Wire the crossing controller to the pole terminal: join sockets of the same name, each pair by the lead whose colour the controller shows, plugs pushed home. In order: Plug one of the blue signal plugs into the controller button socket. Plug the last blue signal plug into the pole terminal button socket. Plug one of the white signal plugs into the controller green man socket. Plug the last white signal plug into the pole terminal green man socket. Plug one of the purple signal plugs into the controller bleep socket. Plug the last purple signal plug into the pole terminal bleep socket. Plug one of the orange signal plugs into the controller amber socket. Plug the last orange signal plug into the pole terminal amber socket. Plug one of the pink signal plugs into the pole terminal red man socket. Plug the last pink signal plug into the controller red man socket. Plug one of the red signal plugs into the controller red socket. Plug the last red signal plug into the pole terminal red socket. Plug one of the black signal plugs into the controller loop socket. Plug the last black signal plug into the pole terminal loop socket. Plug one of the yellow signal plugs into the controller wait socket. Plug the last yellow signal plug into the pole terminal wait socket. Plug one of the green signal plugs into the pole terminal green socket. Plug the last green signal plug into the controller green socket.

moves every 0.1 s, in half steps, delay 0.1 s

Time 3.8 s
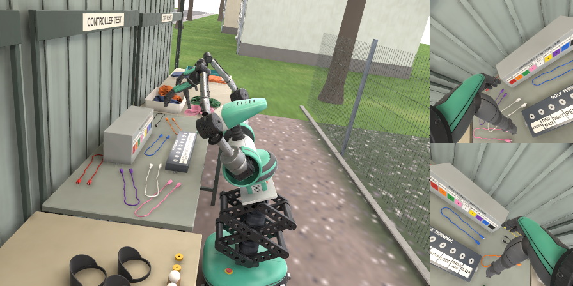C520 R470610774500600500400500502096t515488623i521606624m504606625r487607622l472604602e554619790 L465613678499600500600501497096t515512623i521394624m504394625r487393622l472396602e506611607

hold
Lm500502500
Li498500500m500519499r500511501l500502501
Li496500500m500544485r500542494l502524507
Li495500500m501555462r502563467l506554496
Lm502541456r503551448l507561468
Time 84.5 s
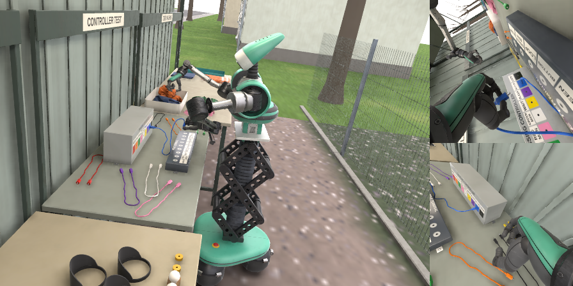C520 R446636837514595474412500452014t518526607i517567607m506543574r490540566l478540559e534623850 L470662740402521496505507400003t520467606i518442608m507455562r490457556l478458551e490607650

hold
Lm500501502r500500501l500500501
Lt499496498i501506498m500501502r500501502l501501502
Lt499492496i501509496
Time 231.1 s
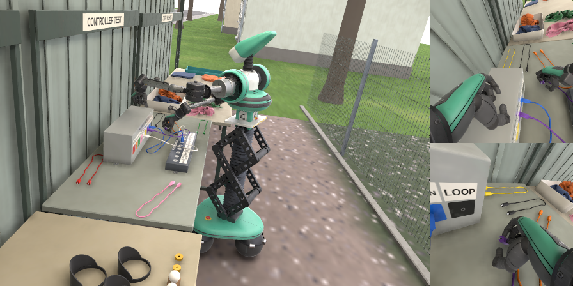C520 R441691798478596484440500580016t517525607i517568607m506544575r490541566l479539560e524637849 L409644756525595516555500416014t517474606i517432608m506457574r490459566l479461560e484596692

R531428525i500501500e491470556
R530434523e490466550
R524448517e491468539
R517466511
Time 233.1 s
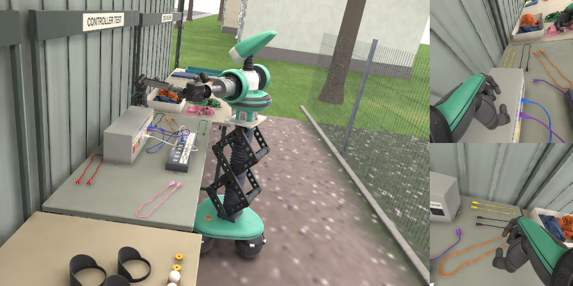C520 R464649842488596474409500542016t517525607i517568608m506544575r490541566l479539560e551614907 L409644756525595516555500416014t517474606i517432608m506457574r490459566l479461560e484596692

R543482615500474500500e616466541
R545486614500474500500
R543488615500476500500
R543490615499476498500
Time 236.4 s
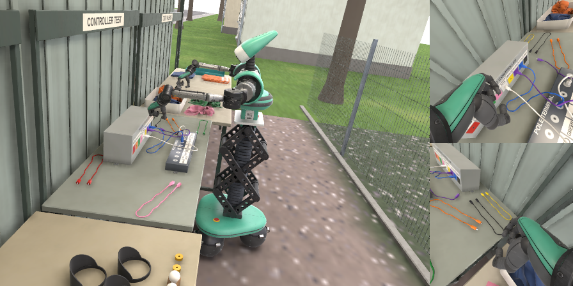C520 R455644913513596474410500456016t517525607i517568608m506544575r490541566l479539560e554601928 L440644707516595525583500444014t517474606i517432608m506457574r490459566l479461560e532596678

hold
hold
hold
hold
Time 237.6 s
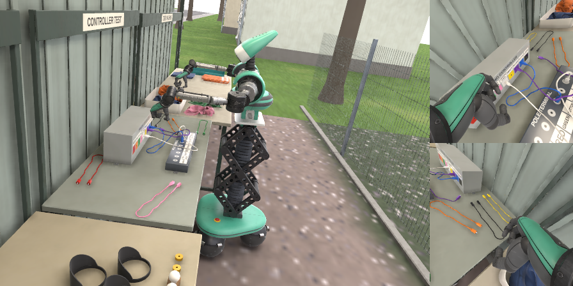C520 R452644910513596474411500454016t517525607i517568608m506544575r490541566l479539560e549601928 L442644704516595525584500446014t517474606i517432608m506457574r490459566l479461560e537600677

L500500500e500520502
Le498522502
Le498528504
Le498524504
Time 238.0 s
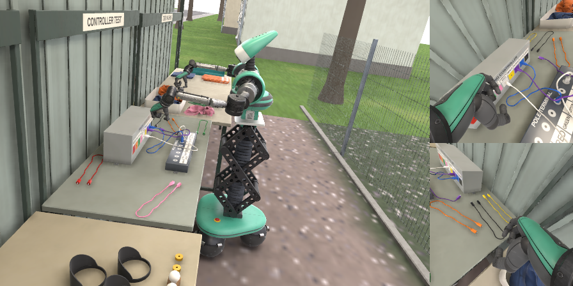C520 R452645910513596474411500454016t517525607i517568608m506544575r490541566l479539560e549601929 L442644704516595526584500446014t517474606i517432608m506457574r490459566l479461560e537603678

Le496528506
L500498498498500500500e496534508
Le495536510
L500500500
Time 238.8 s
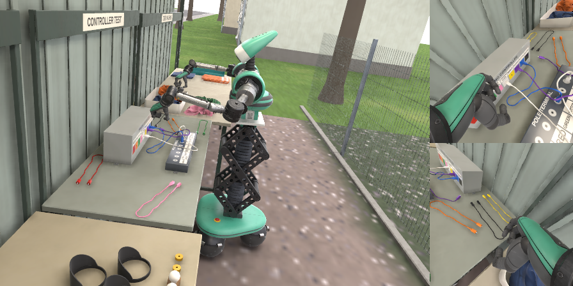C520 R452644910513596474411500454016t517525607i517568608m506544575r490541566l479539560e549601928 L442644705516596525584500446014t517474606i517432608m506457574r490459566l479461560e536611680

L493484560
L490488589
L487494611502494500500
L488498621502486502500
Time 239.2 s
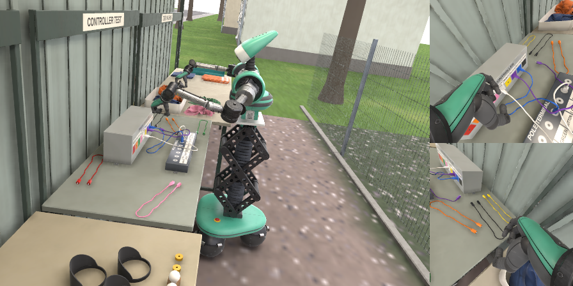C520 R452644910513596474411500454016t517525607i517568608m506544575r490541566l479539560e549601928 L441641719516595525584500447014t517474606i517432608m506457574r490459566l479461560e534613681

L490504615504468504500
L491508603508452506500
L495512592510444507500
L496512586510444507500
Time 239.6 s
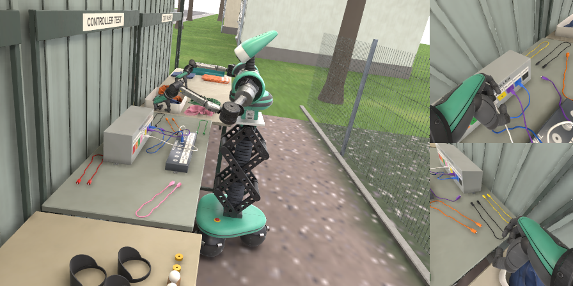C520 R452644910513596474411500454016t517525607i517568608m506544575r490541566l479539560e549601929 L438642742507595532595504469014t517474606i517432608m506457574r490459566l479461560e532616682

L496514584510444507500
L492516584512442507500
L492518584512440507500
L492520582510440507500
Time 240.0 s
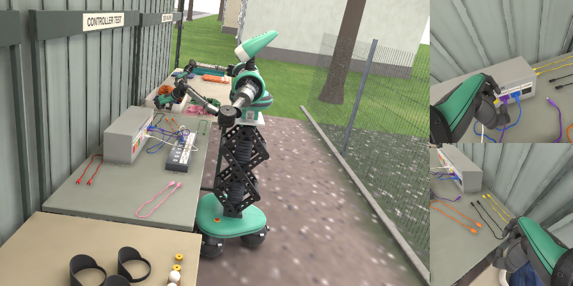C520 R452644910513596474411500454016t517525607i517568608m506544575r490541566l479539560e549601928 L437646763486591538599509514014t517474606i517432608m506457574r490459566l479461560e527626689

L492522580510442507500
L494526580510442507500
L494532578510442507500
L494534576508440508500
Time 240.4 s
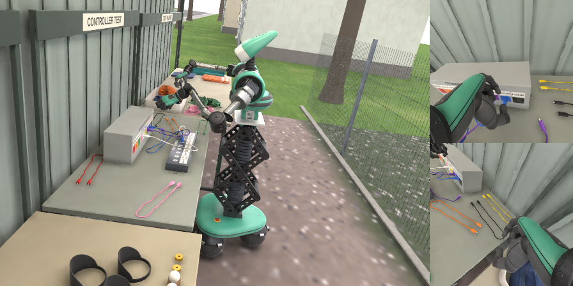C520 R452644910513596474411500454016t517525607i517568608m506544575r490541566l479539560e549601928 L435650778469588536587511549014t517474606i517432608m506457574r490459566l479461560e520637702

L496538572508440506500
L495542570510442505500
L495546564510444505500
L497550560508442506500
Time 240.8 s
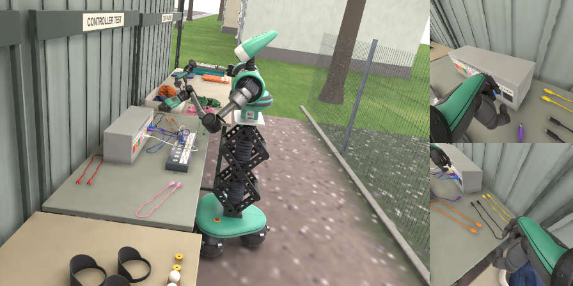C520 R452644910513596474411500454016t517525607i517568608m506544575r490541566l479539560e549601928 L433658792452584526559509580014t517474606i517432608m506457574r490459566l479461560e513647727

L499552552508442508500e493506610
L498556548508444508500e497498606
L498564540510444505500e499492600
L500576534510446506500e495482592
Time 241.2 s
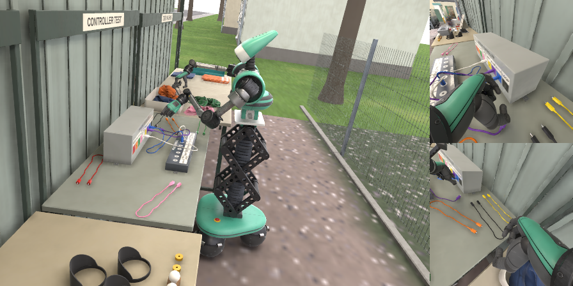C520 R452644910513596474411500454016t517525607i517568608m506544575r490541566l479539560e549601928 L432671804440580507517504598014t517474606i517432608m506457574r490459566l479461560e511648756

L501584522508456504500e489472569
L501586514506468504500e486470549
L500572504504482502500e487478529
L500548498e491488512
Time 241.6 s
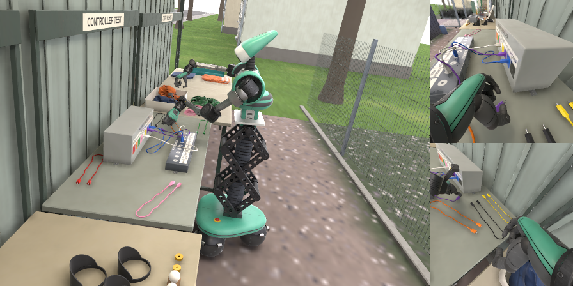C520 R452644911513596474411500454016t517525607i517568608m506544575r490541566l479539560e549601928 L432687807437578496493500600014t517474606i517432608m506457574r490459566l479461560e509644766

L500522498e494494500
hold
hold
hold
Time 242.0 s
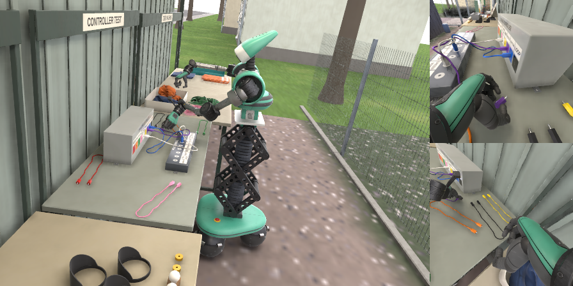C520 R452644910513596474411500454016t517525607i517568608m506544575r490541566l479539560e549601928 L432691807438578495492499600014t517474606i517432608m506457574r490459566l479461560e508642767

hold
Lt500502500i500498500
L502502500500496500500
L506504500498494502500
L508504500498492504500e496494508
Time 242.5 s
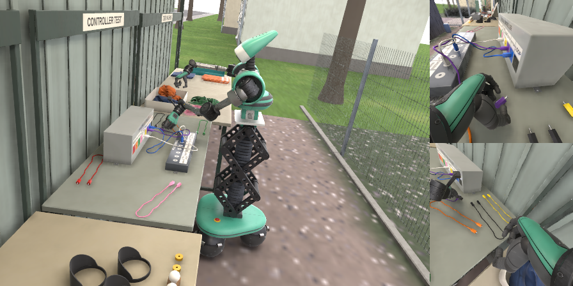C520 R452644910513596474411500454016t517525607i517568608m506544575r490541566l479539560e549601928 L432691806438578494490499600017t517476606i517431608m506457574r490459566l479461560e508642768

L508508498498492504500e494492508
L506508498500490504500e496490510
L508508500500490502500e499492514
L510506500498490502500e503496516
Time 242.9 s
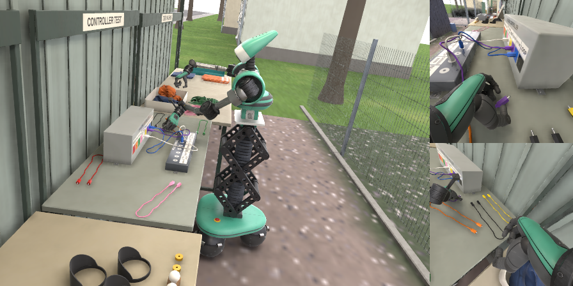C520 R452644910513596474411500454016t517525607i517568608m506544575r490541566l479539560e549601928 L433693806436576490484500599017t517476606i517430608m506457574r490459566l479461560e508641770

L508506500498490502500e509498518
L506506498500490504500e513504519
L504508498500492504500
L502510498
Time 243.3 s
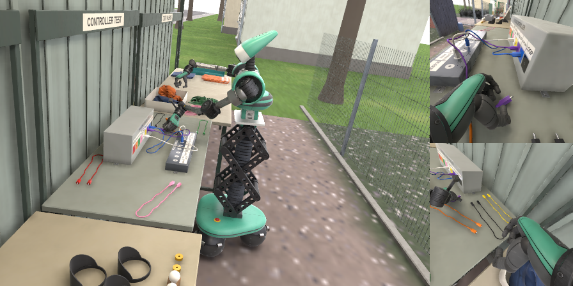C520 R452644910513596474411500454016t517525607i517568608m506544575r490541566l479539560e549601928 L435694806435574485477500597017t517476606i517430608m506457574r490459566l479461560e509640773

L498508498500498500500
L496508498
L494508498
L494508498
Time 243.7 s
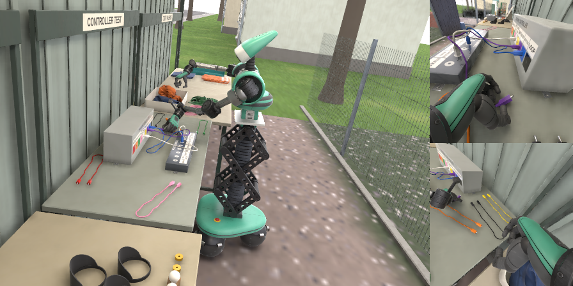C520 R452644910513596474411500454016t517525607i517568608m506544575r490541566l479539560e549601928 L434696805435574484475500597017t517476606i517430608m506457574r490459566l479461560e510640776

L492506498
L494504498
L498502498
hold
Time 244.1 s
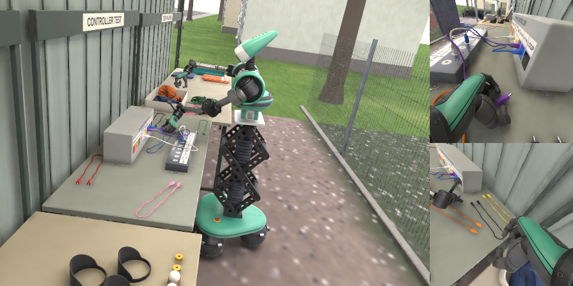C520 R452644910513596474411500454016t517525607i517568608m506544575r490541566l479539560e549601928 L433697805435574484475500597017t517476606i517430608m506457574r490459566l479461560e510639778

hold
Lt500496500i500504500
Lt500495500i500505500
Li500505500
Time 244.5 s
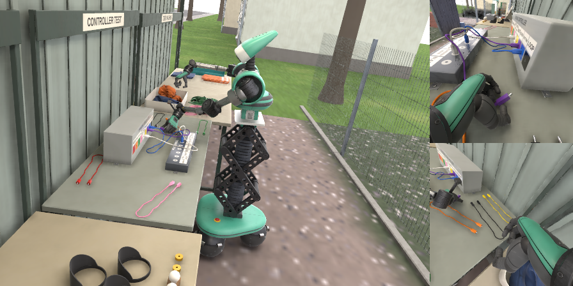C520 R452644910513596474411500454016t517525607i517568608m506544575r490541566l479539560e549601928 L433697805435575484475500597013t517473606i517433608m506457574r490459566l479461560e510639778

Li501505500
Li501505500
Lt500498500i501505500
Lt500497500i500505500
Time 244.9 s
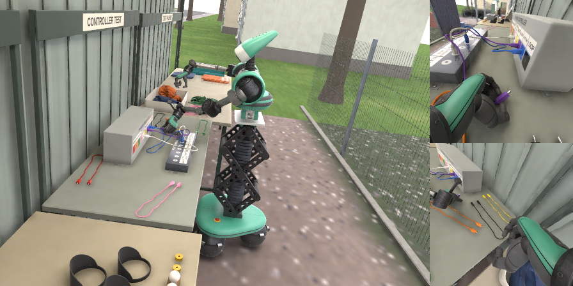C520 R452644910513596474411500454016t517525607i517568608m506544575r490541566l479539560e549601928 L433697805435575484475500597007t517470606i518439608m506457574r490459566l479461560e510639778

Lt500496500i500505500
Lt501496498i501505497
Lt502485492i503514491m500500497r500500498l500500498
Lt502480489i504518488r500500497
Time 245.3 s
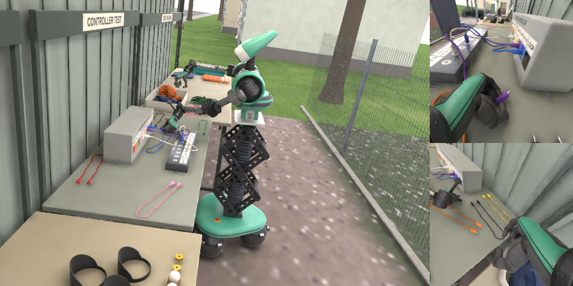C520 R452644910513596474411500454016t517525607i517568608m506544575r490541566l479539560e549601928 L433697805435575484475500597002t518467605i519443606m506457574r490459566l479461559e510639778

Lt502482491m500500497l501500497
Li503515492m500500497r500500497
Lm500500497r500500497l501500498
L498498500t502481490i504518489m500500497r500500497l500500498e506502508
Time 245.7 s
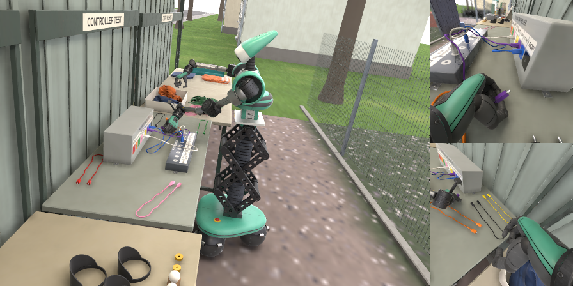C520 R452644910513596474411500454016t517525607i517568608m506544575r490541566l479539560e549601928 L433697805435574484475500597000t518465605i519444606m506456570r490460562l479461556e510639777

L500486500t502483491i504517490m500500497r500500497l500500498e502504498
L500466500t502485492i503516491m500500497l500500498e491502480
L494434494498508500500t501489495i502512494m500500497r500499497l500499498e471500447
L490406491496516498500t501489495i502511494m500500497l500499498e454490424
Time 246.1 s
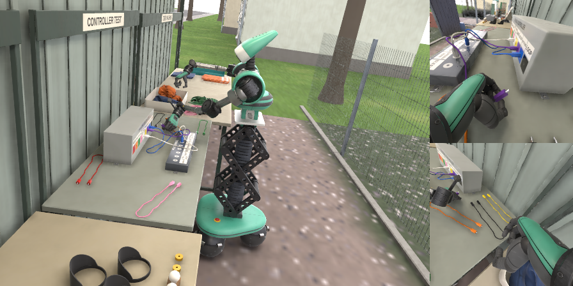C520 R452644911513596474411500454016t517525607i517568608m506544575r490541566l479539560e549601928 L433693805435574484476500597000t518461603i520449606m506456565r490460559l479460554e510640776

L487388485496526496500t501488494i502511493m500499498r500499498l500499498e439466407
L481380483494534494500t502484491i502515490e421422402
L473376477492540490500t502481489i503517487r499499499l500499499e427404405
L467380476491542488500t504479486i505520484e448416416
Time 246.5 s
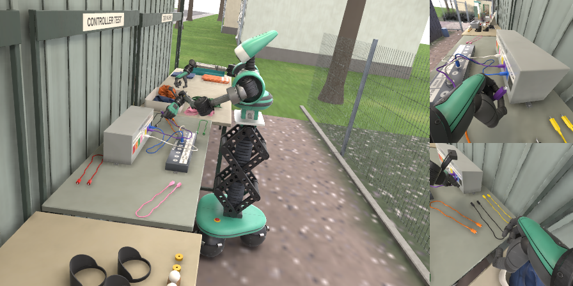C520 R452644910513596474411500454016t517525607i517568608m506544575r490541566l479539560e549601928 L429667802435576496500505600000t518459605i520450607m506455562r490459557l479459552e494627753

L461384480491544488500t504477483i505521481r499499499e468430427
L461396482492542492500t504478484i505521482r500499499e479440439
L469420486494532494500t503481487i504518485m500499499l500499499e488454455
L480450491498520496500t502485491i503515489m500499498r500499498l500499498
